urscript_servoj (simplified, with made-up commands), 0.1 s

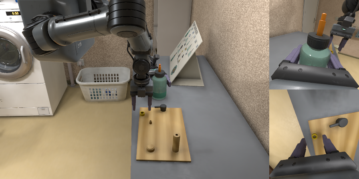R joints 110 20 -127 124 -55 0 -90, 355 -106 852, 0 0 -100, 99 13 0, 57. L joints 64 56 -121 113 32 14 -124, 422 58 881, 39 -92 -7, -92 -39 0, 79. Torso joints 605. Base. Camera 486 -965 1454, -16 85 -51, 98 17 -2
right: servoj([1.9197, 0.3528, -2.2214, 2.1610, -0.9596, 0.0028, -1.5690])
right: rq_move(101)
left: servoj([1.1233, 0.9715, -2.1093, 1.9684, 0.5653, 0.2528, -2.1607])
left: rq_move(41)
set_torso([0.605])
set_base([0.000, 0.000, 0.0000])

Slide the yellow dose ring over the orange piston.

right: servoj([1.9062, 0.3481, -2.2263, 2.1520, -0.9554, -0.0077, -1.5737])
right: rq_move(158)
left: servoj([1.1233, 0.9719, -2.1090, 1.9685, 0.5653, 0.2532, -2.1595])
left: rq_move(67)
